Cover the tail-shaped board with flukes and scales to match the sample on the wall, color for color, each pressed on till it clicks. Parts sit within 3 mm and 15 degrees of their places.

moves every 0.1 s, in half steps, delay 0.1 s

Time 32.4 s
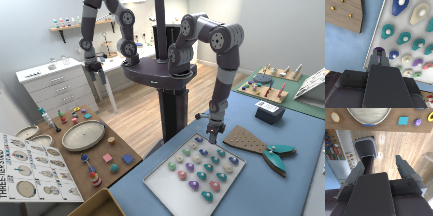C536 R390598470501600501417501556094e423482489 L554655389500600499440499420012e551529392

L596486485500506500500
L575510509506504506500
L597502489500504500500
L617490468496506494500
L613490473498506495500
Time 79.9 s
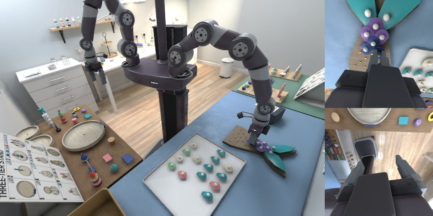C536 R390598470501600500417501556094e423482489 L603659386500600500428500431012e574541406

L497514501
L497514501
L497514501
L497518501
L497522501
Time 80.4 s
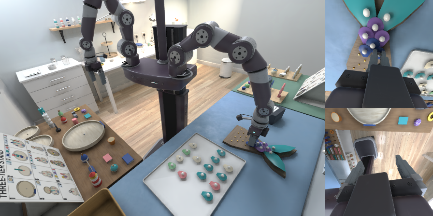C536 R390598470501600500417501556094e423482489 L603662386501600500428500431012e574545405

hold
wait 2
L497510503
L497502503501500503512
hold
L497500501
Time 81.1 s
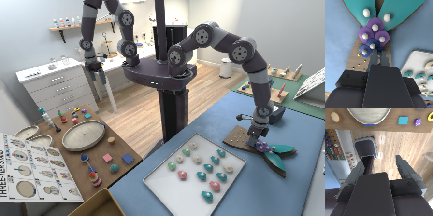C536 R390598470501600500417501556094e423482489 L603662386500600500428500431017e574545406

hold
L497496501
L497480501500502500500
L496462501500502500514
L476454496500506500500
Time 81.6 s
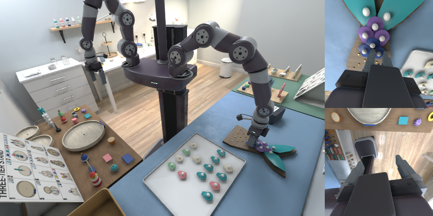C536 R390598470501600500417500556094e423482489 L603661386500600500427500431024e574544406

L451458489500510500500
L425472485500510500500
L410486479500510500500
L404494478500510500500
L403498479499510502500
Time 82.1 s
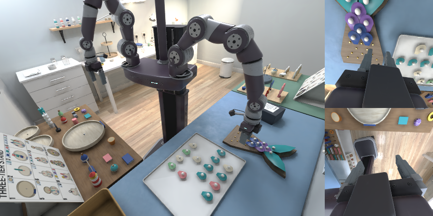C536 R390598470501600501417500556094e423482489 L588652383501600500422500437038e565533402

L411502482501510503500
L420504485501510503500
L435508486499510502500
L448514491499510502500
L468516495500508500500
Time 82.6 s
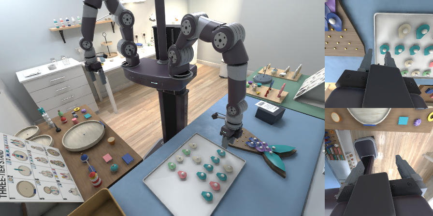C536 R390598470501600501417500556094e423482489 L566653378500600500417500444038e553530395

L484514499
L494508500
hold
hold
hold
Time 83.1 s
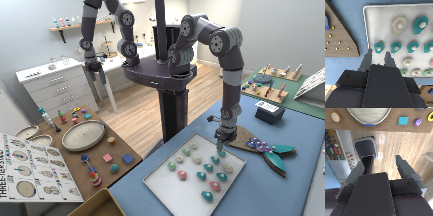C536 R390598470501600500417500556094e423482489 L562656377500600501415500447038e551532393

hold
hold
L497518501498502499500
L497536503
L499538504500502500500
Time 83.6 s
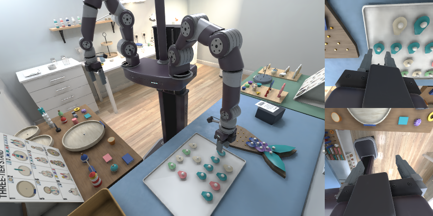C536 R390598470501600500417501556094e423482489 L561659377500600500414500448038e551534393

L499530502
L499516502
hold
hold
L497496501500500500462
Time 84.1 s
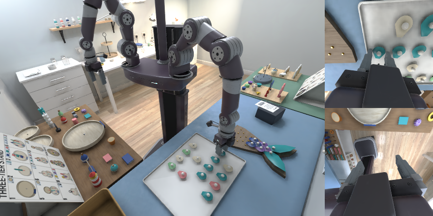C536 R390598470501600500417500556094e423482489 L562665377500600500414500449038e552540391

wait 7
L499498502
hold
hold
L499488502
L499466502500498500500
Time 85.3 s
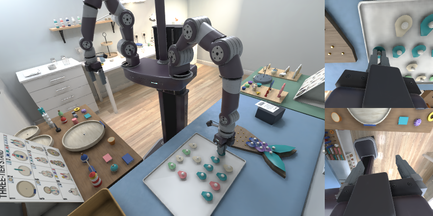C536 R390598470501600500417501556094e423482489 L561664378500600500414500449012e552540391

L512450508500496500500
L534446518500494500500
L561456532500492500500
L584474544502490501500
L598490548500490500500
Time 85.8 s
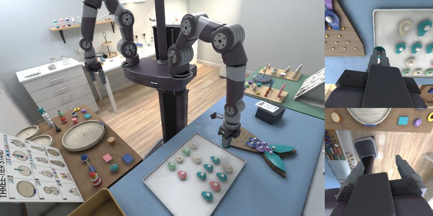C536 R390598470501600501417501556094e423482489 L568653381500600500416500445012e555530397

L601498550500490500500
L599500549501492498500
L592498546501492498500
L581498543501490498500
L568500536503490497500
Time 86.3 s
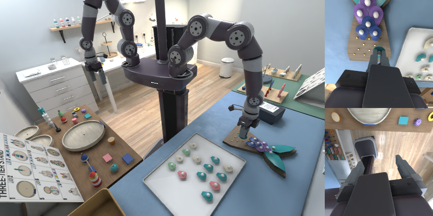C536 R390598470501600500417501556094e423482489 L595652393499600499422498438012e571532410

L555504530503492499500
L543506521501492498500
L531506515501494498500
L518506510501496498500
L507504504
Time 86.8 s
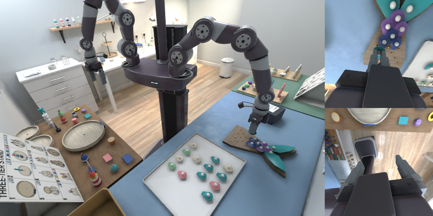C536 R390598470501600500417501556094e423482489 L609654400499600500427500432012e577536415

L501500503
hold
L497498501
hold
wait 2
L496508501500498500500
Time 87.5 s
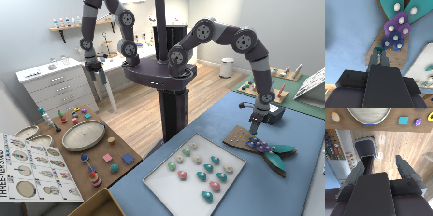C536 R390598470501600500417500556094e423482489 L610654401500600500427500432012e578537416

L496520501
L496524501
L498520499
L500518500
L499516502
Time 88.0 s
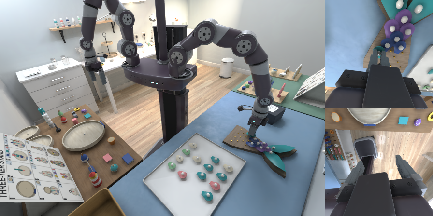C536 R390598470501600500417500556094e423482489 L609659401500600500428500431012e579541415

L497514501
L497514501
L496520501
L496524501
hold
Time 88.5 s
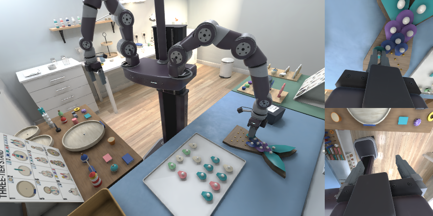C536 R390598471501600500417501556094e423482489 L610662401501600500428500431012e579544415

hold
hold
L497510503
L497502503501500503512
L495500502
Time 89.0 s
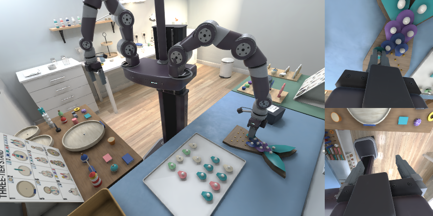C536 R390598470501600500417501556094e423482489 L610662401501600499428500431012e579544415

hold
L497496501
L497494501
L497478501
L494462498500502500500
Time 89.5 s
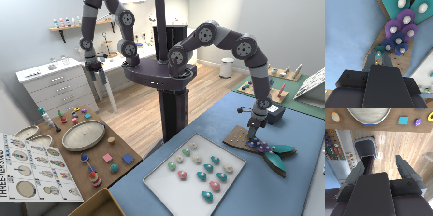C536 R390598470501600500417500556094e423482489 L609662401500600500428500431024e579544415

L475454485500504500500
L452460473500506500514
L429474461500508500500
L415488452500508500500
L410496448499508502500
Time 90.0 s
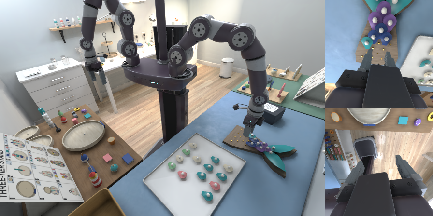C536 R390598470501600500417500556094e423482489 L598652394501600500424500435038e573533411

L408498447499508502500
L408498449499508502500
L408498449499508502500
L408498449499508502500
L409500450499508502500
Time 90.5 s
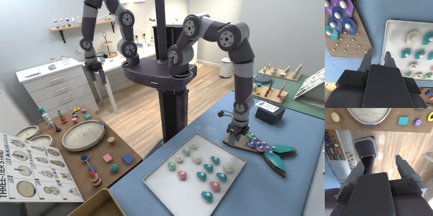C536 R390598470501600501417500556094e423482489 L574652380500600500420501440038e559530399

L414502454499508502500
L424504457499506502500
L438506466499506502500
L452510475497506501500
L468514483497506501500
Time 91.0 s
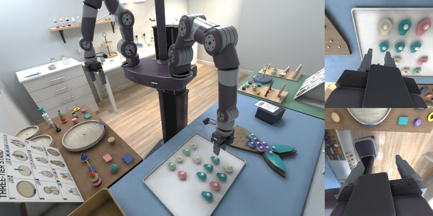C536 R390598470501600501417500556094e423482489 L554653369500600501416501446038e545530389

L484514492
L494508498
hold
hold
hold
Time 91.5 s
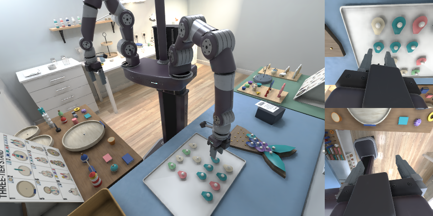C536 R390598470501600500417500556094e423482489 L551656367500600500415500447038e542533387

hold
L499520502500502500500
L499540502
L499540502
L499528502
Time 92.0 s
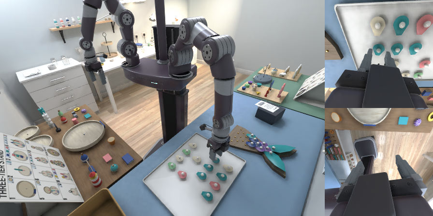C536 R390598470501600500417501556094e423482489 L551662367500600500415500448038e543537386

L499514502
hold
hold
L499498502500500500462
hold
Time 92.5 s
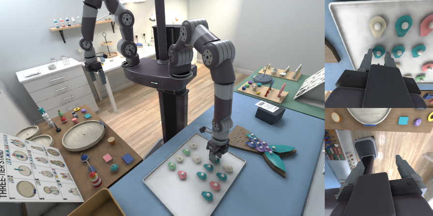C536 R390598470501600500417501556094e423482489 L551665368500600500415500448038e543540385

hold
hold
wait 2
L499488502
L499470502
L509454505500498500500
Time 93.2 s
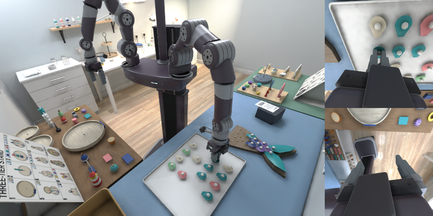C536 R390598470501600501417500556094e423482489 L551664367500600500415500448012e543540385

L526446515500494500500
L550454528500492500500
L572472537500492500500
L584486544502492501500
L589494548501492498500
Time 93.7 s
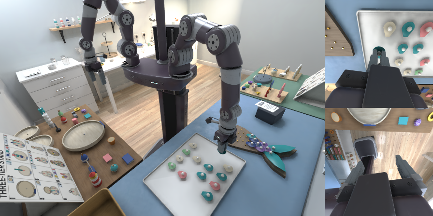C536 R390598470501600500417501556094e423482489 L561653372499600499417499444012e549530392

L589498548501492498500
L589500548501492498500
L586500546501490498500
L580500544501490498500
L571500539503492499500
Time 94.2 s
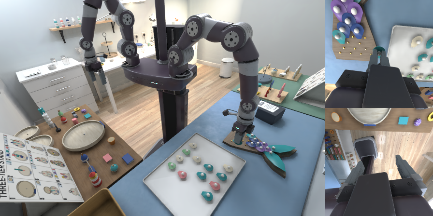C536 R390598470501600500417501556094e423482489 L585652384499600499422499438012e565531403

L562502534501492498500
L550502528501492498500
L537504521501494498500
L527506514501494498500
L514508509
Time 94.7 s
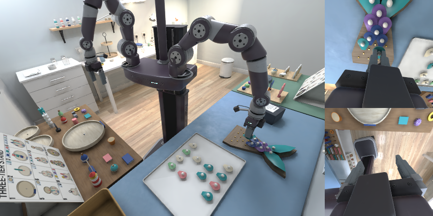C536 R390598470501600500417501556094e423482489 L600653392499600500426499432012e573534409

L507504504501498498500
hold
L497498501
hold
hold
